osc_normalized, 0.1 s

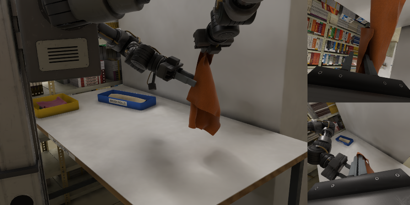R 506 -22 385, 19 88 -44, 98 -21 1, 2. L 467 -21 277, 66 -65 -37, 71 71 0, 32. Base. Camera 22 -938 514, 29 91 -29, 95 -32 -4

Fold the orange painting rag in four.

[0.000, 0.000, 0.000, 0.000, 0.000, 0.000, 1.00, -0.007, 0.010, -0.027, 0.000, -0.001, -0.035, 0.44, 0.000, 0.000, 0.000]
